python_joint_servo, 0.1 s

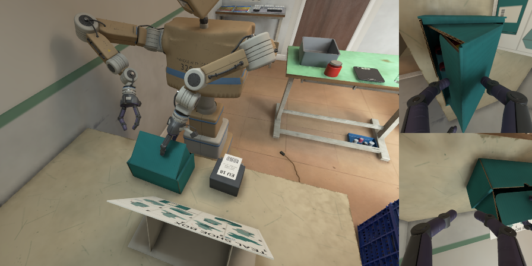R joints 125 46 -147 138 -14 -45 56, 436 -216 157, 71 30 -63, -18 95 25, 31, tips 0 -24 146, 0 23 147. L joints 115 4 -120 88 -40 7 -2, 489 2 153, 32 -34 -89, 94 2 33, 54, tips 0 35 146, 0 -36 147. Torso joints 478. Base. Camera 908 323 735, -66 -27 -70, -36 93 -3
right.servo_j([2.177, 0.803, -2.569, 2.415, -0.248, -0.788, 0.982])
right.gripper.move(0.031)
right.move_thumb(0.000, -0.024, 0.146)
right.move_index(0.000, 0.023, 0.147)
left.servo_j([2.012, 0.062, -2.098, 1.534, -0.705, 0.114, -0.035])
left.gripper.move(0.054)
left.move_thumb(0.000, 0.035, 0.146)
left.move_index(0.000, -0.036, 0.147)
torso.move(0.478)
base.move(0.000, 0.000, 0.000)

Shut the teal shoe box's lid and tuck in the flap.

right.servo_j([2.177, 0.801, -2.569, 2.414, -0.248, -0.788, 0.983])
right.gripper.move(0.030)
left.servo_j([1.992, 0.066, -2.108, 1.580, -0.690, 0.029, -0.027])
left.gripper.move(0.040)
left.move_index(0.000, -0.033, 0.147)
